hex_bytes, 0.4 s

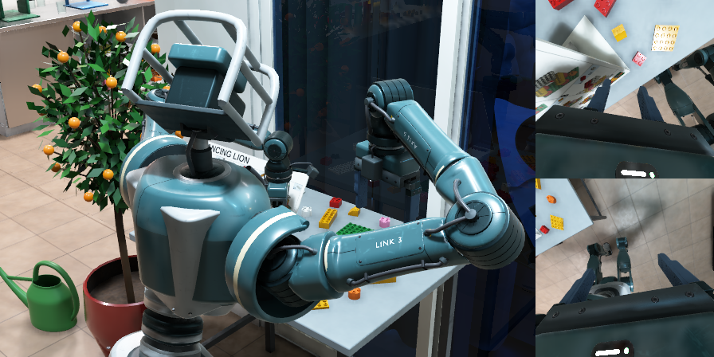R 191 551 1075, 0 100 0, 57 0 -82, 110. L 8 811 1544, -1 100 1, -10 1 -99, 47. Base. Camera 988, -1 41 91, 100 3 0

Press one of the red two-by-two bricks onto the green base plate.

80080080080080080000091196EBE380F80CB39919800800800
